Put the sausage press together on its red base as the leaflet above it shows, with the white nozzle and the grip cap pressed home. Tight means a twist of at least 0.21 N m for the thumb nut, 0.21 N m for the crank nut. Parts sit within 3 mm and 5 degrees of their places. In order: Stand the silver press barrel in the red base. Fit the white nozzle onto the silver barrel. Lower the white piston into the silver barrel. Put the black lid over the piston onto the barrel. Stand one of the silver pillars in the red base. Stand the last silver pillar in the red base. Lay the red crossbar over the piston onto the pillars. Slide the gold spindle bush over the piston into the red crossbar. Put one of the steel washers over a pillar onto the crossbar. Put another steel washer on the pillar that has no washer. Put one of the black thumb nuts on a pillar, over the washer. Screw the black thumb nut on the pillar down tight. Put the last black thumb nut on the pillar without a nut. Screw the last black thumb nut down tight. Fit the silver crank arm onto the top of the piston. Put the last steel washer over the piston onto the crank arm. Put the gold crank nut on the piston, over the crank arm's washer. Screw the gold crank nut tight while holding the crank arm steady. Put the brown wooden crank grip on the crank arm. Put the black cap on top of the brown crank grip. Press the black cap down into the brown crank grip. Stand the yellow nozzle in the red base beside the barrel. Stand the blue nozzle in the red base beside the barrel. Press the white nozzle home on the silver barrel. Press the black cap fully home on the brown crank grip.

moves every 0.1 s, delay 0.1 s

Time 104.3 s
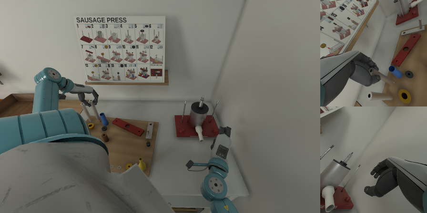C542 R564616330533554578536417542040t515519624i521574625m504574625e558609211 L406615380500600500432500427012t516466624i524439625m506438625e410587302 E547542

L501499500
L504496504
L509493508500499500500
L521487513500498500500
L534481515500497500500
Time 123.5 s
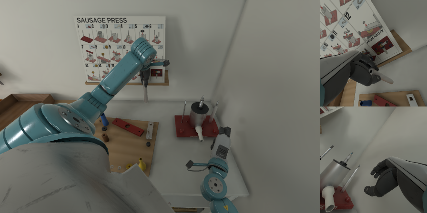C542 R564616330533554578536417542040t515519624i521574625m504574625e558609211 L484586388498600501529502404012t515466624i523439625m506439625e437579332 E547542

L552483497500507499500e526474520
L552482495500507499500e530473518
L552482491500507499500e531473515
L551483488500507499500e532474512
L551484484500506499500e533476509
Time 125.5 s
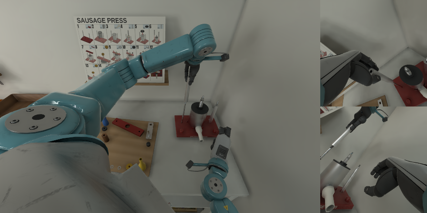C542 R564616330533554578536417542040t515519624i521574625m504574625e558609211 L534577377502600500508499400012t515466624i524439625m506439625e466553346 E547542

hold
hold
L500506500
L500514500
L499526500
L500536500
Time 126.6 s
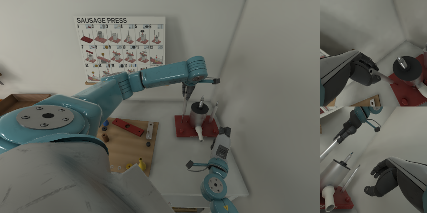C542 R564616330533554578536417542040t515519624i521574625m504574625e558609211 L533601377501600500508500400012t515466624i523439625m506439625e463564343 E547542

L500539500e497513495
L500530500
L500520500t499493498i500503499m500504499
L500510500t500498500i500501500m500501500
L500504500t500501500i500499500m500499500
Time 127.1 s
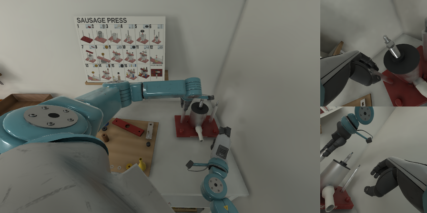C542 R564616330533554578536417542040t515519624i521574625m504574625e558609211 L534619377501600500508500400013t515466624i524439625m506439625e462570341 E547542

Li500498500m500499500
Lt500502500i500497500m500498500
Lt500502500i500497500m500497500
Lt500507500i500494500m500494500
Lt500508500i500494500m500494500
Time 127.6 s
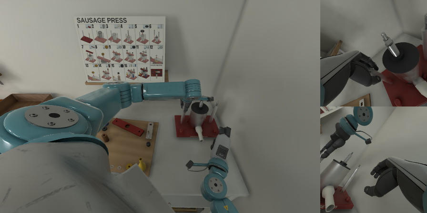C542 R564616330533554578536417542040t515519624i521574625m504574625e558609211 L534620377501600500508500400018t515469625i524437625m506436625e462570341 E547542

hold
Lt500503500
hold
Le500509496
Le501520491
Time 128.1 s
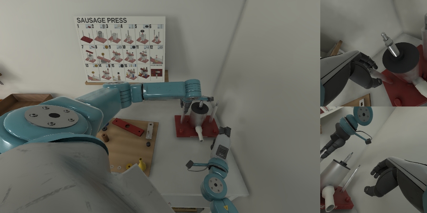C542 R564616330533554578536417542040t515519624i521574625m504574625e558609211 L534620377501600500508500400031t514476625i524431625m506430625e462570341 E547542

Le503525487
Le505526485
Le506526484
Le508526482
Le510524481
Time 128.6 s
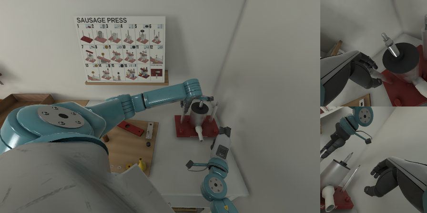C542 R564616330533554578536417542040t515519624i521574625m504574625e558609211 L533619377501600499508499400031t514477625i524431625m506430625e464582335 E547542

Le512523479
Le514522478
Le516521477
Le513515482
hold
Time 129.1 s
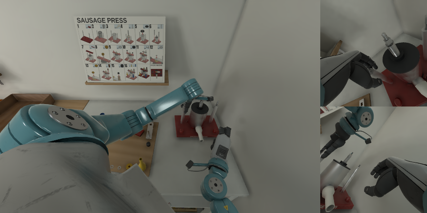C542 R564616330533554578536417542040t515519624i521574625m504574625e558609211 L533620377501600499508499400031t514477625i524431625m506430625e471594324 E547542

hold
hold
L500492500
L500483500
L499477500
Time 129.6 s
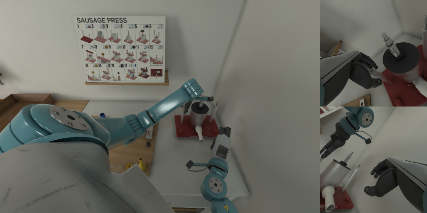C542 R564616330533554578536417542040t515519624i521574625m504574625e558609211 L533619377501600500508500400031t514477625i524431625m506430625e473595322 E547542

L497476501500501500500t501501500i500498500m500498500
L487484505500502500500t501507500i500492500m500492500
L475494509500504500500t501512500i500487500m500488500
L461505513500506500500
L452512516500508500500i500494500
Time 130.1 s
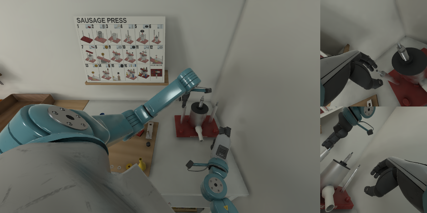C542 R564616330533554578536417542040t515519624i521574625m504574625e558609211 L528610379501600500505500400043t515482625i524424625m506424625e469593325 E547542

L449517516500509500500
L450520515500509500500
L450523514500509500500
L450524512500510501500
L449523507500511501500
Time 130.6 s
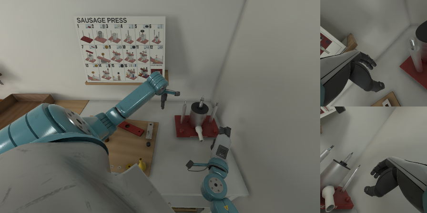C542 R564616330533554578536417542040t515519624i521574625m504574625e558609211 L502619386501600500489500401055t515488625i524418625m506418625e442594321 E547542

L448522501500511500500
L449521492500510500500
L451521484500509501500
L453522477500509501500
L455523474500509501500
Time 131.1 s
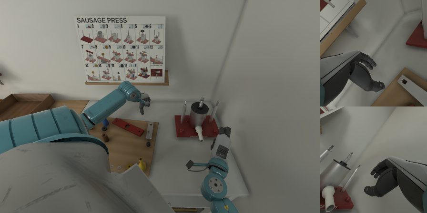C542 R564616330533554578536417542040t515519624i521574625m504574625e558609211 L475630385500600500469500405055t515488625i524418625m506418625e418591308 E547542

L457522472500509500500
L460521474500508500500
L469516480500506501500
L480511487500504501500
L491505494
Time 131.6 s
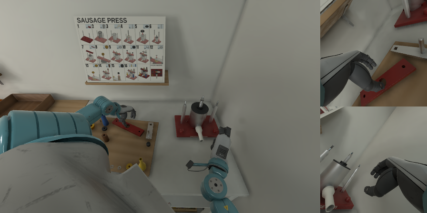C542 R564616330533554578536417542040t515519624i521574625m504574625e558609211 L454641372500600500455500411055t515488625i524418625m506418625e404586289 E547542

hold
hold
L500508499
L500515499t500495500i500503500m500503500
L500519499t500490500i500508500m500508500
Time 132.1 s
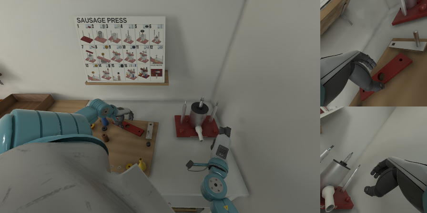C542 R564616330533554578536417542040t515519624i521574625m504574625e558609211 L451643370500600500454500411055t515488625i524418625m506418625e403586287 E547542

L501517500t500487500i500512500m500512500
L500511500t500488500i500512500m500512500
Lt500495499i500502500m500502499
Lt501479494i499507498m500507497
Lt503465488i498513496m500513494
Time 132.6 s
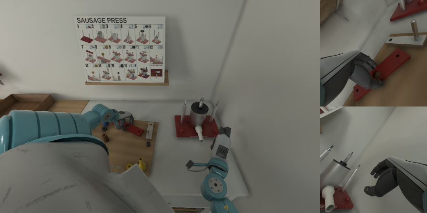C542 R564616330533554578536417542040t515519624i521574625m504574625e558609211 L451650370500600501454500411040t515482625i524427626m506427626e405588287 E547542

Lt504462486i498517496m499517494
L500500500t504462485i498520495m499520493
L500496500t504462486
L500491500
L501487500
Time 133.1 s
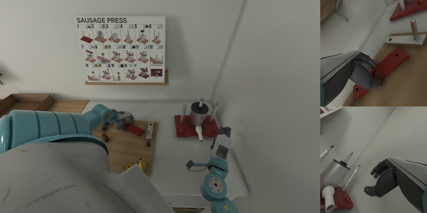C542 R564616330533554578536417542040t515519624i521574625m504574625e558609211 L451650369499600500454500411038t516478624i524426625m506426625e405588287 E547542

L501487500
hold
L500495501
hold
L500498500
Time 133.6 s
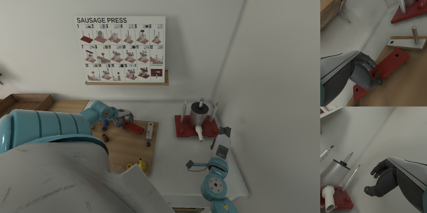C542 R564616330533554578536417542040t515519624i521574625m504574625e558609211 L451646369499600500454500411038t516478624i524426625m506426625e404587287 E547542

hold
hold
L506494503500499500500
L515488505500498500500
L528479507500496500500
L537472508500495500500
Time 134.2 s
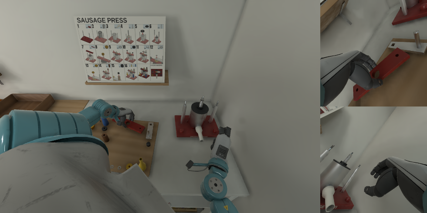C542 R564616330533554578536417542040t515519624i521574625m504574625e558609211 L454643371500600500455500411038t516478624i524426625m506426625e405587289 E547542

L543467506500494500500
L545465502500494500500
L546464498500494500500
L546464496500494500500
L546465496500494500500
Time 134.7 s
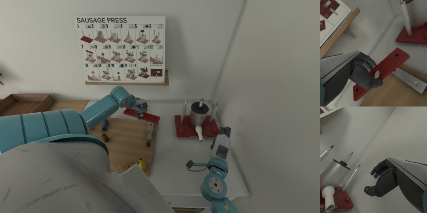C542 R564616330533554578536417542040t515519624i521574625m504574625e558609211 L476626373499600500465500406038t516478624i524426625m506426625e414591302 E547542

L546464496500494499500
L546464497499494499500
L546465498499494500500
L547466499500494500500
L548467499500494499500
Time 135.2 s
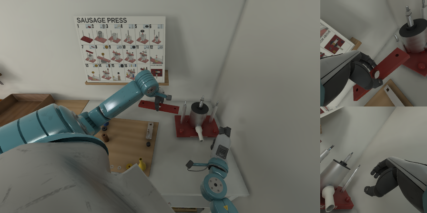C542 R564616330533554578536417542040t515519624i521574625m504574625e558609211 L501608371499600499476499403038t516478624i524426625m506426625e434591321 E547542

L550470498500494499500
L552473498500494499500
L555478500500494499500
L556482503501493500500
L555486507501493500500
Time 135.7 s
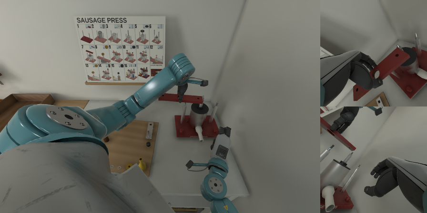C542 R564616330533554578536417542040t515519624i521574625m504574625e558609211 L528594371500600498488498401038t516478624i524426625m506426625e466586331 E547542

L553490511500494499500
L545496513500495499500
L534503512501496499500
L519513507501498499500
L507521503
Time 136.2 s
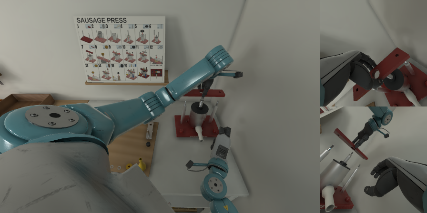C542 R564616330533554578536417542040t515519624i521574625m504574625e558609211 L553591376499600499499499400038t516478624i524426625m506426625e491576331 E547542

L500524501
L500520500
L500511500
hold
hold
